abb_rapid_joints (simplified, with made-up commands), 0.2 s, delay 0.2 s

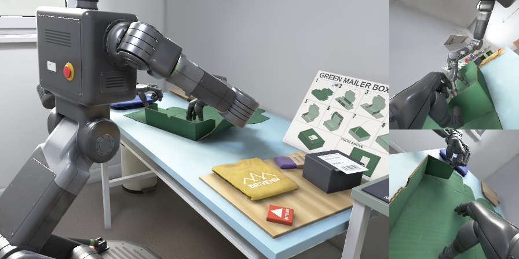R joints 56 29 -68 92 70 -54 -21, 470 -16 775, 3 4 -100, 30 95 4, 96, tips 16 -13 123, 21 105 124, 5 105 126, -13 107 122, -28 104 102. L joints 10 37 -12 97 116 -65 -81, 406 148 828, 16 -69 -70, -16 69 -71, 27, tips 16 -17 107, 16 -76 107, 6 -44 74, -10 -41 66, -21 -39 60. Torso joints 262. Base. Camera -557 -943 1253, 70 63 -34, 68 -73 4
T_ROB_R: MoveAbsJ [56.1,29.4,-68.2,91.9,70.3,-54.3,-21.3], v10, fine, tool0;
T_ROB_R: g_MoveTo 96.0;
T_ROB_R: Set_thumb [15.8,-13.5,122.6];
T_ROB_R: Set_index [21.1,105.3,124.0];
T_ROB_R: Set_middle [4.7,104.6,125.9];
T_ROB_R: Set_ring [-12.6,106.6,121.6];
T_ROB_R: Set_little [-27.7,104.4,102.1];
T_ROB_L: MoveAbsJ [10.4,36.9,-11.6,96.9,116.5,-64.6,-80.6], v10, fine, tool0;
T_ROB_L: g_MoveTo 27.4;
T_ROB_L: Set_thumb [16.4,-17.4,106.8];
T_ROB_L: Set_index [16.2,-76.0,107.4];
T_ROB_L: Set_middle [6.0,-43.8,74.4];
T_ROB_L: Set_ring [-9.7,-40.6,66.5];
T_ROB_L: Set_little [-20.8,-39.4,59.8];
Set_torso [261.6];
Set_base [0.0,0.0,0.0];

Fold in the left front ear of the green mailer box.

T_ROB_R: MoveAbsJ [56.0,28.0,-69.7,89.6,69.7,-55.7,-21.3], v80, fine, tool0;
T_ROB_R: g_MoveTo 95.5;
T_ROB_R: Set_thumb [13.8,-7.1,124.8];
T_ROB_R: Set_index [21.2,106.2,124.1];
T_ROB_R: Set_middle [2.7,112.5,125.9];
T_ROB_R: Set_ring [-12.5,107.2,121.8];
T_ROB_R: Set_little [-27.5,103.8,102.3];
T_ROB_L: MoveAbsJ [20.0,31.8,-22.6,96.6,107.8,-65.0,-74.2], v300, fine, tool0;
T_ROB_L: g_MoveTo 27.1;
T_ROB_L: Set_thumb [15.4,-17.4,105.8];
T_ROB_L: Set_index [15.7,-76.0,108.1];
T_ROB_L: Set_middle [6.0,-43.7,73.7];
T_ROB_L: Set_ring [-9.8,-40.7,66.6];
T_ROB_L: Set_little [-20.5,-39.4,59.8];
Set_torso [260.7];
Set_base [0.1,0.0,0.0];
